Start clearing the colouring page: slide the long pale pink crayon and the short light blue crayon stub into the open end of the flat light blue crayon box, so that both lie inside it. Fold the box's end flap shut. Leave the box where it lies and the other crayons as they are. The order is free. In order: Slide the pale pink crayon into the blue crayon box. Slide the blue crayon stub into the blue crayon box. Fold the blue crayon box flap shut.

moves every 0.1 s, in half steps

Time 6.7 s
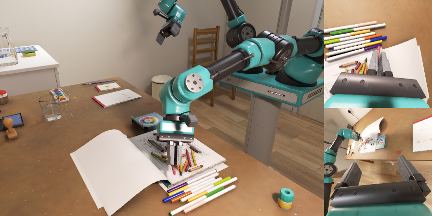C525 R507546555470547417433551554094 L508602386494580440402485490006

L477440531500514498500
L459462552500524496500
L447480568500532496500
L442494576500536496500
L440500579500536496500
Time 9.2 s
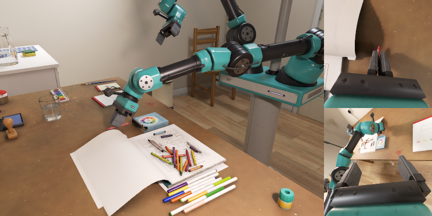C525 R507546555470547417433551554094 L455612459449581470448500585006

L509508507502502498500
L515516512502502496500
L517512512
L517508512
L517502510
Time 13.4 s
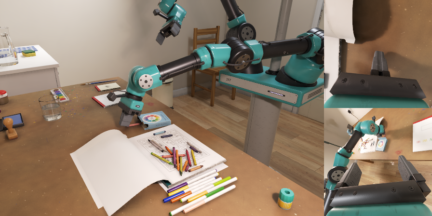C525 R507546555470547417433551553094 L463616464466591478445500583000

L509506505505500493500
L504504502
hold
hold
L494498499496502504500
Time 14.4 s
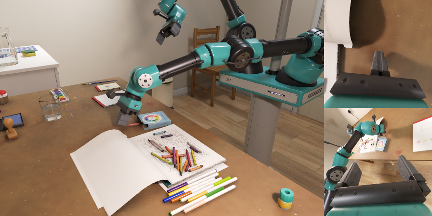C525 R507546555470547417433551554094 L459615464458587473447501585000

L498514498
L500514498
L500508500
hold
hold
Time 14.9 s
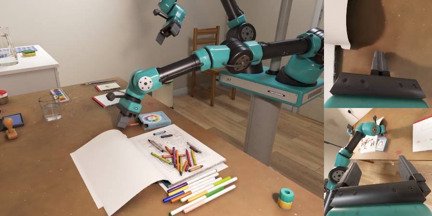C525 R507546555470547417433551554094 L459617464458587473447500585000

L504506504504504496500
L511506509507506489500
L516506514509504487500
L518508516509502485500
L518506516509502485500
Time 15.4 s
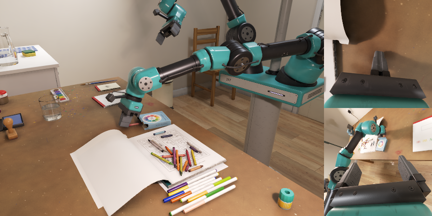C525 R507546555470547417433551554094 L462617466466592480450500587000

L516506514509500487500
L511506509
hold
L502504502
hold
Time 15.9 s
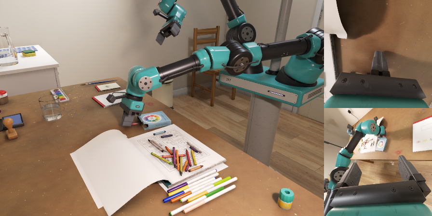C525 R507546555470547417433551554094 L464617468470594483450500586000

L502504502
L509504507503500494500
L518506514507500489500
L522506518507500487500
L520506516507500489500
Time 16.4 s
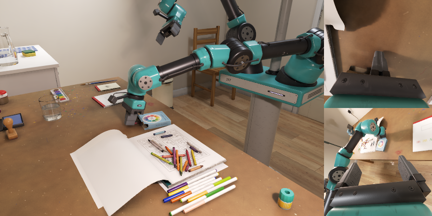C525 R507546555470547417433551554094 L468618471477596487450500586000

L511504511503500494500
hold
hold
L502504500
hold
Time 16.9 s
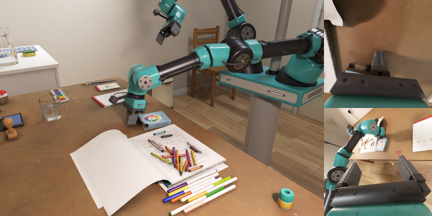C525 R507546555470547417433551554094 L469618472478597487450500586000

hold
L494486497500500502528
L487464495498500504500
L487436493
L495424492
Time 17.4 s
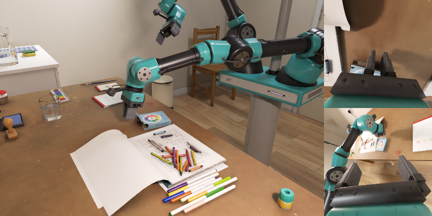C525 R507546555470547417433551554094 L467608470477596487450500586021

L507436487
L518454482500502500500
L531476473496502504500
L541488466495502509500
L546496463495504511500
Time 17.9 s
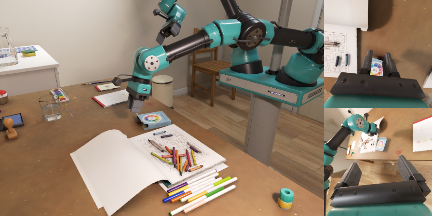C525 R507546555470547417433551553094 L474600463472595484451500587028

L558496454493504513500
L571496444493504515500
L576496440493504515500
L573498446491504515500
L558498456493504513500
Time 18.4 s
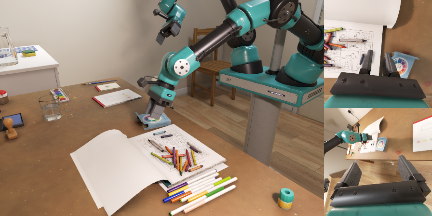C525 R507546555470547417433551553094 L493599449458588479454500589028

L539498468497504508500
L520500484
L508500495498500500500
hold
hold
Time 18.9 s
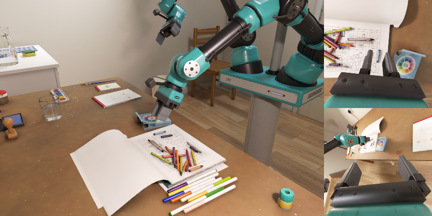C525 R507546555470547417433551554094 L497598445456587478456500590028

L492518499500500500489
L484536500
L480548500
L480548500
L486540499
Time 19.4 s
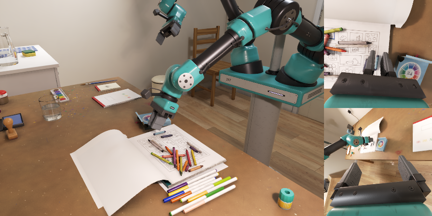C525 R507546555470547417433551554094 L492609446456587478456500590017

L492526499500498502500
L496518498
L498518500500500500500
L500516500
L500514500
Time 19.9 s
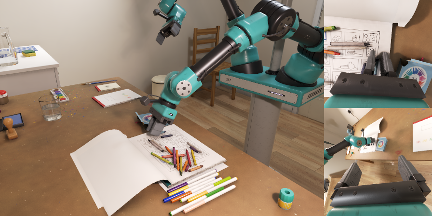C525 R507546555470547417433551554094 L491614445455587478455500589017

L500508500
hold
hold
L500502500500500500483
L500500500
hold
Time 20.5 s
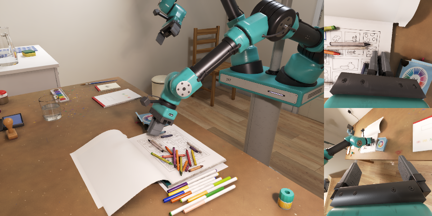C525 R507546555470547417433551554094 L491614445455587478455500589007

hold
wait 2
L500478500
L500454500
L498434502
L493432507500502500500
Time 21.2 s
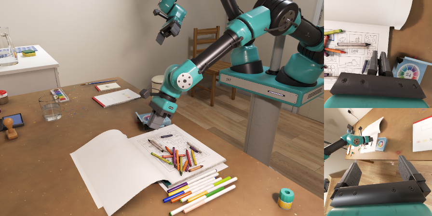C525 R507546555470547417433551554094 L491606446455587478455500589007

L474438521500504500500
L454456537
L435478551500504500500
L424492558500506500500
L418502563500506500500
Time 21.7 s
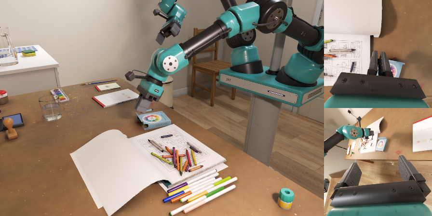C525 R507546554470547417433551554094 L477595456455587480459500591007

L420502563500506500500
L426504560500506500500
L435508551498504502500
L453522535498502502500
L470538523500502502500
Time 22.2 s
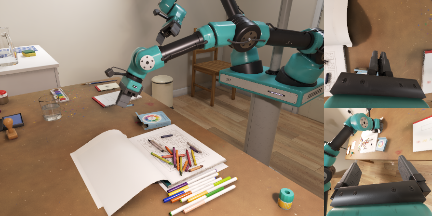C525 R507546555470547417433551554094 L459598471454587481463500593007

L487550509
L496558504
L502554500
L502544500
L500522500
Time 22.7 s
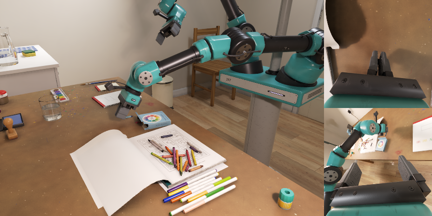C525 R507546555470547417433551554094 L458612473453586482463499593007

hold
hold
hold
L510510503
L519518508500500498500
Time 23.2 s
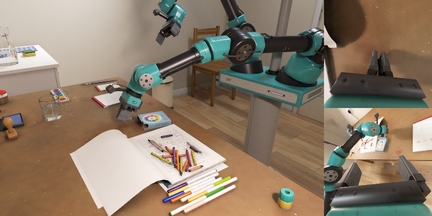C525 R507546555470547417433551554094 L459614473453586482463500593007

L521514508
L521506508
L521502508
L521502508
L517502506
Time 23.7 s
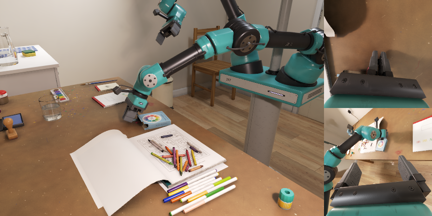C525 R507546555470547417433551553094 L465616475454587482463500593007

L511506505
L506504503
hold
hold
hold
L500500500500500500510
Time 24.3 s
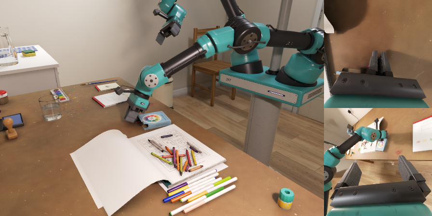C525 R507546555470547417433551554094 L466616476454587482463500593007

L500498500500500500509
hold
L500500500
hold
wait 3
L494482497
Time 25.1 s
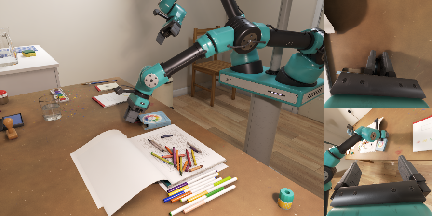C525 R507546555470547417433551554094 L466616476454587482463500593016

R500502498500500500460 L487462495
R492508485506494501460 L487436495
R485518467513488505460 L494420497498500498484
R477526450517482506460 L501424494496504498500
R472532441521476508460 L511446491494508499500
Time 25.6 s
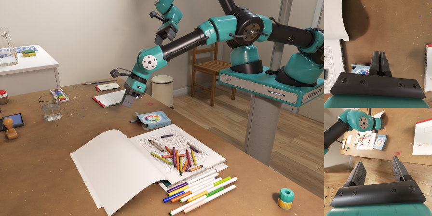C525 R503550546477555419425543550063 L464598474454587481465502594000

R469536435523474508460 L525470485488516499500
R467536435525476507460 L534484482482524498500
R467536435525476509460 L542496478479528496500
R467536433525476509460 L544500475478528496500
R467536435525476509500 L546502475478528496500
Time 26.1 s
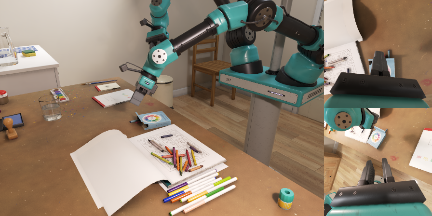C525 R494561528491571430411526538018 L475595469451584476488521597000

R467536435523474510500 L546500477478528496500
R467536435523474510500 L544500477478528496500
R467538437525476509500 L544500477477528494500
R467538437525476509500 L546502477477528494500
R467536437525474509500 L544500477479528496500
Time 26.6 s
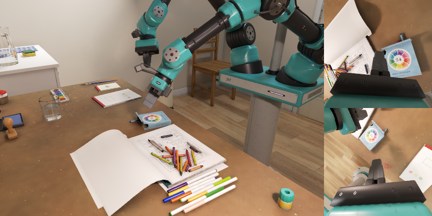C525 R485571510500585447402511519000 L487595462447580472515541590000

R465538437525474509500 L544500477479528496500
R466536439523476510500 L544500477478528496500
R466536439523476510500 L544502477478528496500
R467536437525474509500 L546502477478528496500
R465536437525474507500 L546500477478528496500
